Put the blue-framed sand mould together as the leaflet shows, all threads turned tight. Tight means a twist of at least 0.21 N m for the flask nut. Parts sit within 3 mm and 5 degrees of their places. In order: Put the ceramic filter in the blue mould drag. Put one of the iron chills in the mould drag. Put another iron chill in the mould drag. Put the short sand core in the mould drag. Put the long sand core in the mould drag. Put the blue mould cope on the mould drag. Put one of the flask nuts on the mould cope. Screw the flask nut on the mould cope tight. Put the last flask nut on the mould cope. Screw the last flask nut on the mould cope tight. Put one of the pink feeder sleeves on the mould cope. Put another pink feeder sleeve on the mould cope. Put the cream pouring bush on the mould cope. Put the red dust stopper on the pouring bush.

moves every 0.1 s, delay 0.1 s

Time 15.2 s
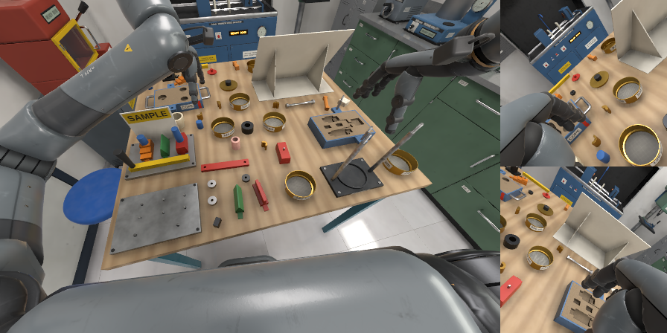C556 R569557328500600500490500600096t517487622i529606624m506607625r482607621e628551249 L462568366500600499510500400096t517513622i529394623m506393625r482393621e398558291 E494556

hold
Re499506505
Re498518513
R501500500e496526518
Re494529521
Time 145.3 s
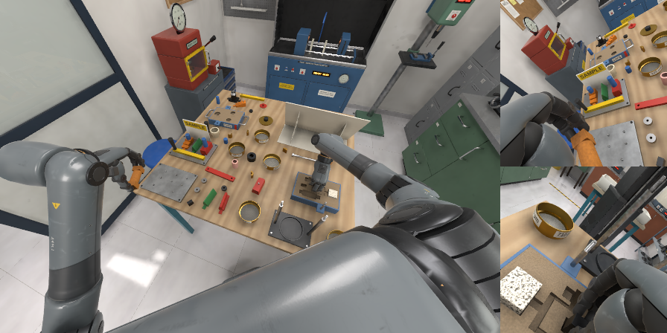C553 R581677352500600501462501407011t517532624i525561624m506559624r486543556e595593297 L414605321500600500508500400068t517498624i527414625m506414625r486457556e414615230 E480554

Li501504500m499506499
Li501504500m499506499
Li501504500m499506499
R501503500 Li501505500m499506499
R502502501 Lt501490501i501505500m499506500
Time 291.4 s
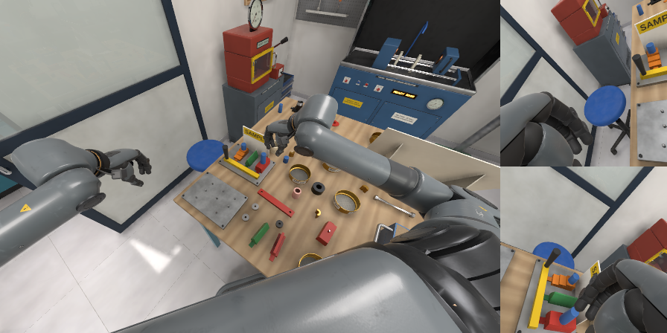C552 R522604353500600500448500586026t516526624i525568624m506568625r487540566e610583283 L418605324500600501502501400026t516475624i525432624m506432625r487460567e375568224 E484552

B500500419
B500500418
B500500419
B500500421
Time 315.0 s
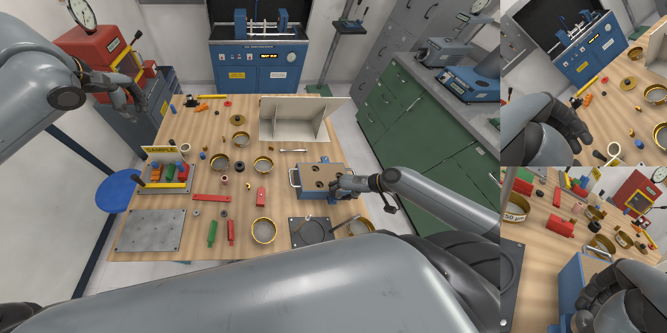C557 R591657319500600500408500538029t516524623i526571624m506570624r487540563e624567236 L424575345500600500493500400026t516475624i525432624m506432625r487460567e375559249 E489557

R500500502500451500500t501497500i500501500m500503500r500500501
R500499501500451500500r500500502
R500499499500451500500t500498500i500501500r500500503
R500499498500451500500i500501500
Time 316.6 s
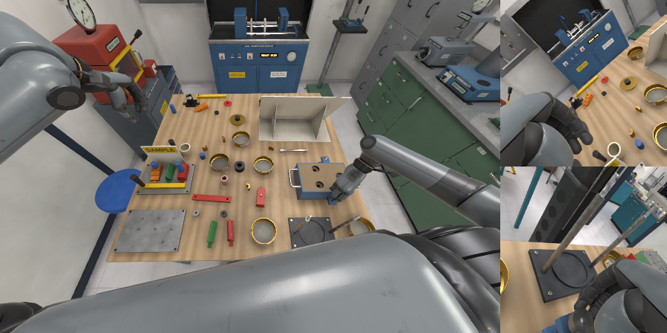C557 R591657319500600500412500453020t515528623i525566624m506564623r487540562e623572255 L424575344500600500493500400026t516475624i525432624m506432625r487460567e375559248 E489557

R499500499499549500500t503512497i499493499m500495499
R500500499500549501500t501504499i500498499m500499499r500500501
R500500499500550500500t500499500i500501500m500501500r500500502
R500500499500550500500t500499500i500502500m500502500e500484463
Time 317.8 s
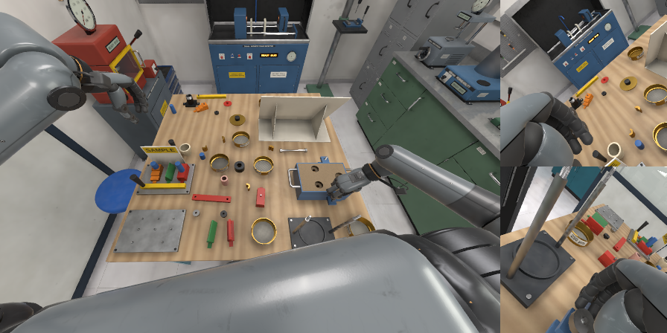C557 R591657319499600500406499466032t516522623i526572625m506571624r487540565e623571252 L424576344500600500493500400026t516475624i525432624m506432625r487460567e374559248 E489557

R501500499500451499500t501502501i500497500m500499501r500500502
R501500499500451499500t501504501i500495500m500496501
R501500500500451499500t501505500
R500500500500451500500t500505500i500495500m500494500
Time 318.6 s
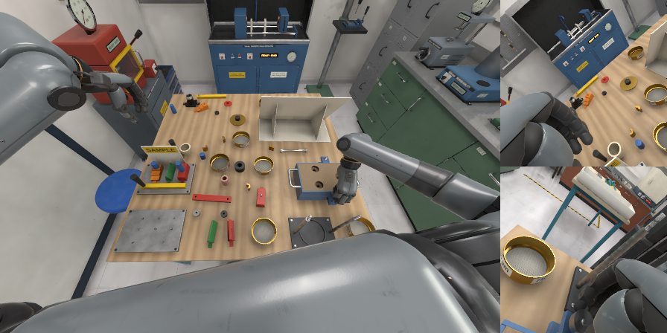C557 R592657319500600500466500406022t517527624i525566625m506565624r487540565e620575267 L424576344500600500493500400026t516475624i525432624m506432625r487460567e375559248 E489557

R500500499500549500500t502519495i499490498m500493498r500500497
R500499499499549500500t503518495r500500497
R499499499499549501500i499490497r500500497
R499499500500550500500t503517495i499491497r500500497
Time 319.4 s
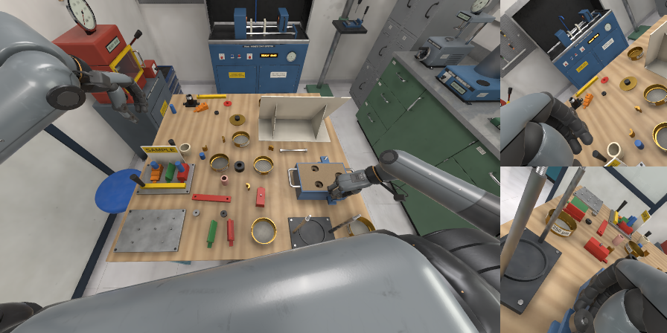C557 R591657319500600499403500525023t516527623i525567625m506566624r487540561e624566240 L424575344500600500493500400026t516475624i525432624m506432625r487460567e374559248 E489557

R500500501500546500500t500498500i500502500m500502500
R499500500501528500500t500498500i500502500m500502500
R499500500501509500500t501495500i501506500m500506500r500500501
Ri500505500m500505500r500500503
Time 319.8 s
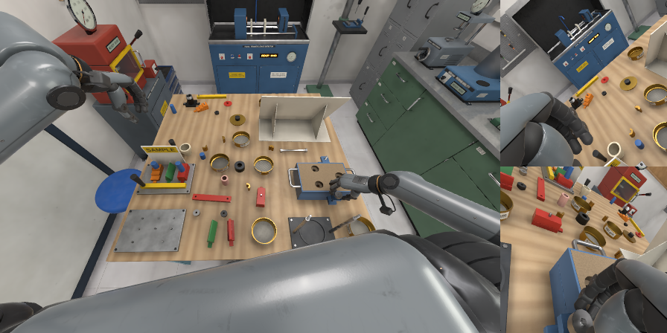C557 R591657320500600500423500564029t516524624i526570625m506569624r487540561e625561233 L424575345500600500493500400026t516475624i525432624m506432625r487460567e375559249 E489557

R500501500500500500500i500503499r500500504
Rr500500504
R500500499500496500500
R500500499500479500500
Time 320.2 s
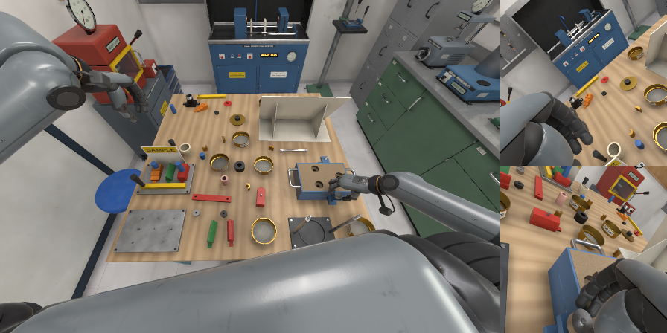C557 R591657319500600500422500562035t517521624i526573624m506573624r487540566e625562232 L424575344500600500493500400026t516475624i525432624m506432625r487460567e375559248 E489557

R500500500500462500500
R500499501501453500500
R501499501500450500500e500510538
R500499500500450500500
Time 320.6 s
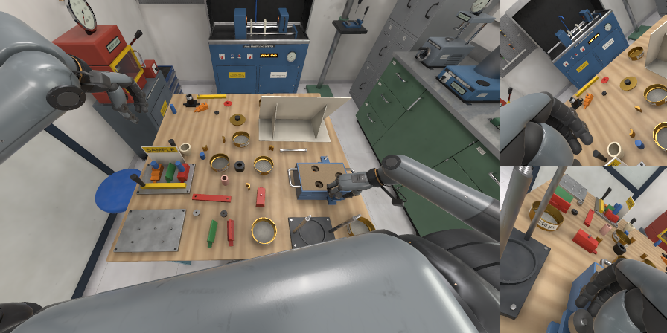C557 R591657319500600500400500503036t517521624i526573624m506573624r487540566e624567244 L424575344500600500493500400026t516475624i525432624m506432625r487460567e374559248 E489557

R500499500500450500500
R500500499500451500500
R501499499500451499500t500503500i500498500m500497500
R501500500500451499500t500505500i500496500m500495500
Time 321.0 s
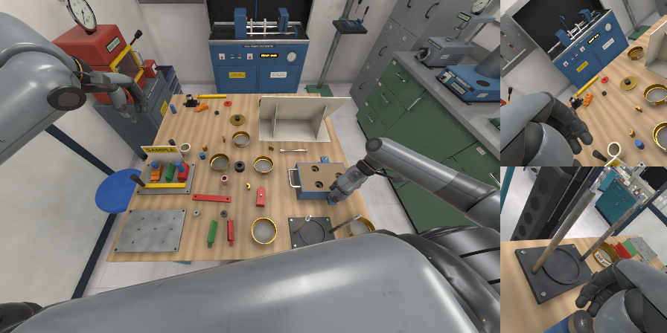C557 R591657319499600501424500435035t517521624i526573624m506572624r487540566e622572260 L424576344500600500493500400026t516475624i525432624m506432625r487460567e375559248 E489557

R501500500500450499500t500505500
R501500500500451499500t500505500i500496500m500495500
R500500500500458499500t500499500i500496500m500496500
R499500500500491500500t500499500i500496500
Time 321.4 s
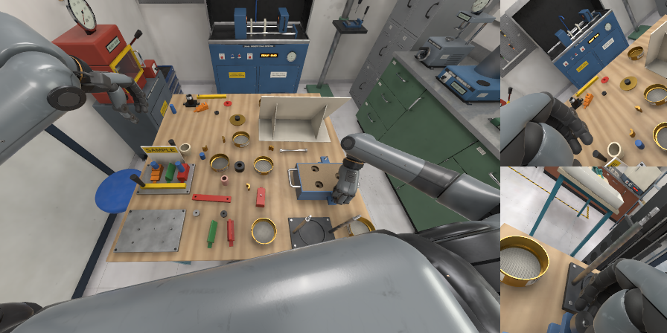C557 R591657319499600500484500401025t517525624i525568624m506566625r487540566e619574269 L424576344500600500493500400026t516475624i525432624m506432625r487460567e375559248 E489557

R499499499500528500500t500503499i500501500m500499499
R501499499499546500500t501511498i500498500m500497499r500500499
R501500499499549500500t502517496i500495499m500494498r500500497
R500500499500549500500t502519495i499493498m500492497e509489474
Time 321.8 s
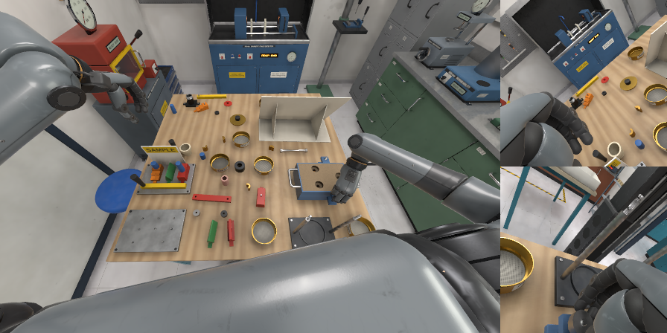C557 R591657319500600500435500424022t516527623i525566624m506566624r487540565e621573262 L424576344500600500493500400026t516475624i525432624m506432625r487460567e374559248 E489557

R499500499500550500500t502518495i499493498m500490496r500500497
R499499500499550500500r500500497
R499499500500550501500t501513497i500495499m500492498r500500498
R500499500500550501500t500504499i500498499m500497499r500500501
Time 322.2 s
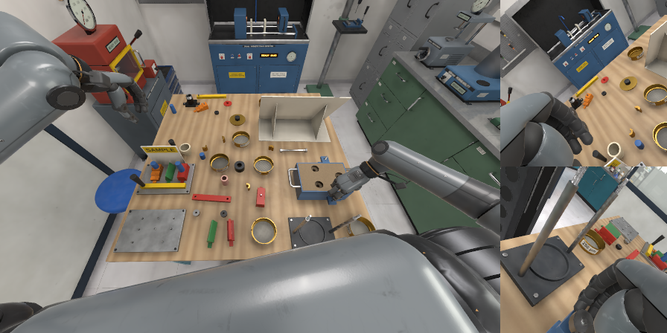C557 R591657319500600500402500479021t516528623i525565624m506565624r487540562e624569253 L424575344500600500493500400026t516475624i525432624m506432625r487460567e375559248 E489557

R500499500500549500500t500499500i500501500m500501500e502484464
R500500501500548500500i500502500m500501500
R500500501500542500500t500498500i500502500m500502500e501480478
R500500500500508500500t500498500i500502500m500502500
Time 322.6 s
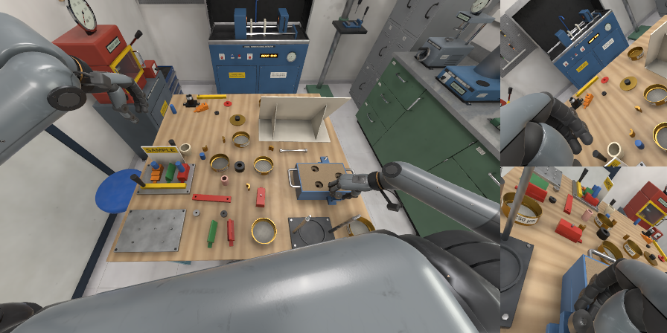C557 R591657319500600499413500549025t516526623i525568624m506567625r487540563e625563237 L424576344500600500493500400026t516475624i525432624m506432625r487460567e375559248 E489557

R500500500501471500500t500496500i500503500m500504500
R500501501501454500500i500503500
R500500501500450500500m500503500r500500501
R500500500500450500500t501498500r500500502
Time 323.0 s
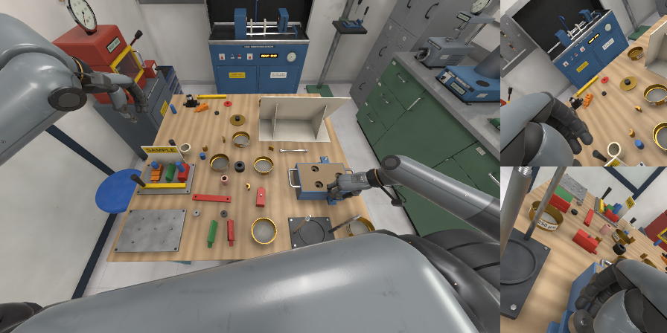C557 R591658319500600500400500503032t516522623i526571624m506571625r487540563e624567245 L424576344500600500493500400026t516475624i525432624m506432625r487460567e374559248 E489557

R500499499500450500500i500501500r500500503
R500499499500450500500
R501500499500450500500t500503500i500498500m500497500r500500502
R501500500500450499500t500505500i500496500m500495500
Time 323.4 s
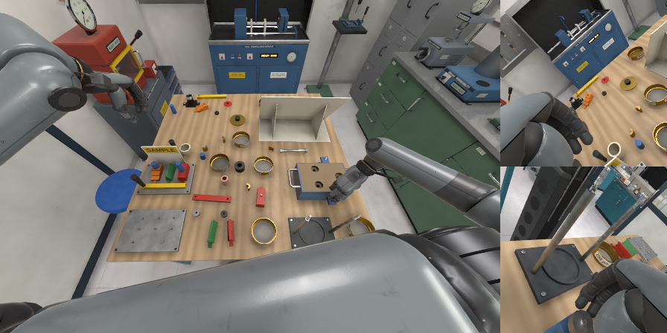C557 R591658319499600501424500435033t517522623i526572624m506572625r487540566e622572260 L424576344500600500493500400026t516475624i525432624m506432625r487460567e375559248 E489557

R501500500500451499500m500495500
R500500500500451499500t500504500i500496500m500495500
R500500500500457499500t500503500i500496500
R500499499500491499500t500502500i500500501m500499499
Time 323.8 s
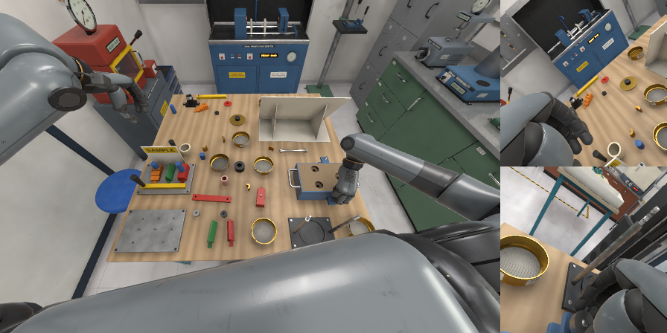C557 R591658319499600501484500401024t517526624i525566624m506566625r487540567e619574269 L424576344500600500493500400026t516475624i525432624m506432625r487460567e375559248 E489557

R499499499499528500500t500508498i500498499m500496498r500500498
R500500499499546500500t501515496i500495498m500493497r500500497e507494484
R500500499499549500500t502517495i500494498
R500499499500550500500t502518495i499493498m500492497r500500497
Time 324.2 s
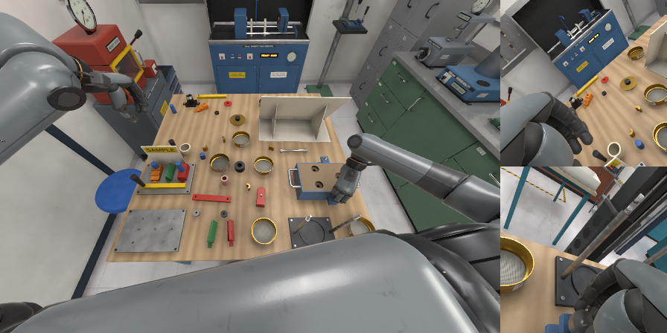C557 R591657319500600500435500424021t516528623i525566624m506565624r487540564e622572263 L424575344500600500493500400026t516475624i525432624m506432625r487460567e374559248 E489557

R500499499500550500500r500500497
R500499499500549501500m500491497r500500497
R500499500500549501500t502512497i500495499m500493498
R499499500500549500500t501504499i500498499m500498499r500500501e504485465
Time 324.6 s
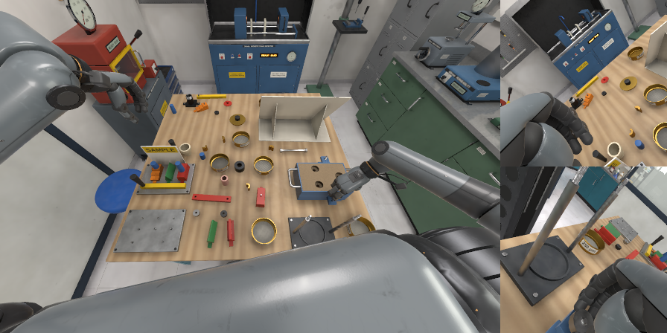C557 R591657319500600500401500488021t516528623i525566624m506566624r487540561e625567249 L424575344500600500493500400026t516475624i525432624m506432625r487460567e375559248 E489557

R499499500500549500500t500499500i500501500m500501500r500500502
R500499500500549500500t500499500i500501500m500501500e502478469
R500499501500543500500t500498500i500502500m500502500
R500499501500509500500t500498500i500502500m500502500
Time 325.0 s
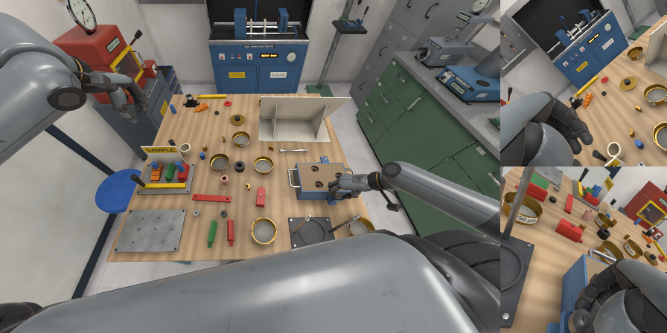C557 R591657319500600499416501555025t516526623i525568624m506567624r487540563e626559237 L424576344500600500493500400026t516475624i525432624m506432625r487460567e375559248 E489557

R500500500501473501500t500496500i500503500m500504500
R500501501501456501500
R500501501500451500500t501497500m500503500r500500502e499515535
R500500500500450500500t501498500i500501500r500500503
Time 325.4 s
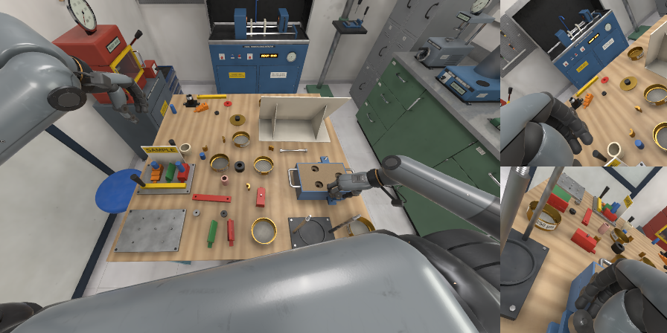C557 R591657319500600500400500505032t516523623i526571624m506571624r487540563e625565245 L424576344500600500493500400026t516475624i525432624m506432625r487460567e374559248 E489557

R500499499500450500500i500501500
R500499499500450500500r500500502
R500499499500450499500t500502500i500499500m500498500
R501500499500450499500t500504500i500496500m500495500
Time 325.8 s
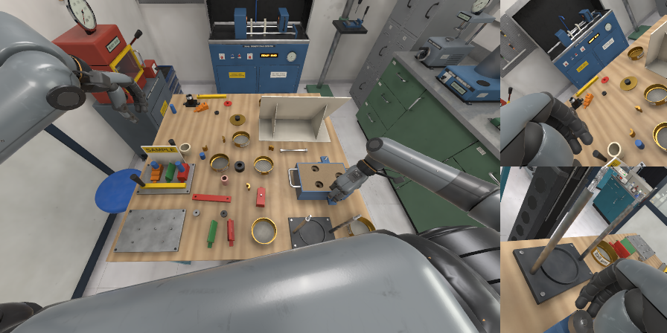C557 R591657319500600501423500437033t517522623i526572624m506572624r487540566e623571260 L424575344500600500493500400026t516475624i525432624m506432625r487460567e375559248 E489557

R501500500500450499500
R501500500500451500500t500504500i500496500m500495500
R500500500500455500500i500496500m500496500
R500500500500487499500t500498500i500499500m500501500
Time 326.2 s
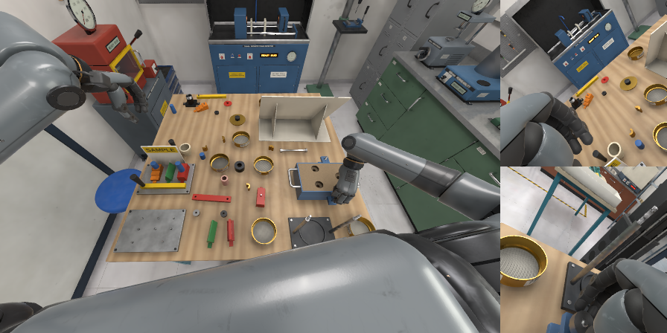C557 R591657319499600500483500401024t517526623i525567624m506566625r487540566e620573269 L424575344500600500493500400026t516475624i525432624m506432625r487460567e375558248 E489557

R500500499500525499500t500505499i500499500m500498499r500500499
R500500499499545500500t501512497i500497499m500495498r500500497
R500499499499549501500t502517495i500493498m500492497e508490480
R500499499500550500500t502516496r500500497
